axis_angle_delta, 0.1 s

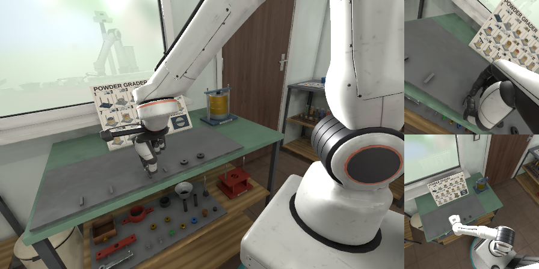R 540 173 39, 2 -1 -100, 96 -26 3, 0, tips 25 52 155, 26 81 157, 9 62 95, -14 58 85, -30 57 77. Base. Camera 56 403 392, 63 -64 -43, -73 -68 -6

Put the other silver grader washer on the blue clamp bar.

position: 0.1 -0.3 0.2; thumb: 0.0 0.2 -0.1; index: 0.0 -0.2 -0.1; middle: 0.0 0.1 0.0; ring: 0.0 0.1 0.0; little: 0.1 0.0 0.1
base: 0.0 0.0 0.0
